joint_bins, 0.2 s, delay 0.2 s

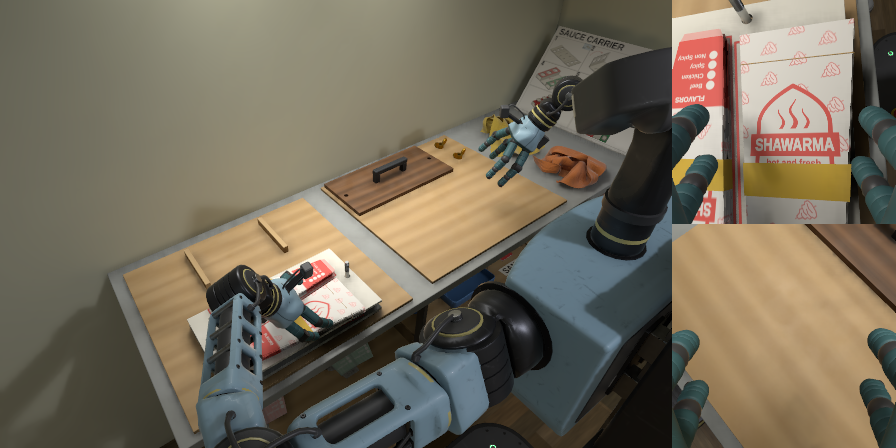R joints 58 91 -49 118 -72 65 -114, 458 -297 961, 37 44 -82, 76 -65 0, 103, tips 19 -60 131, 19 59 131, -19 60 131, -19 -60 131. L joints 63 95 -71 119 -59 57 -171, 407 276 881, 20 -60 -77, -97 -1 -24, 92, tips 19 54 131, 19 -54 132, -19 -53 132, -19 54 131. Torso joints 602. Base. Camera -105 525 1562, 65 -41 -64, -57 -82 -4

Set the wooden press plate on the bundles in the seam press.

128 128 128 128 128 128 128 236 128 128 128 128 128 128 128 128 128 128 128 128 128 127 128 127 128 128 128 210 128 128 128 128 128 128 128 128 128 128 128 128 128 128 128 128
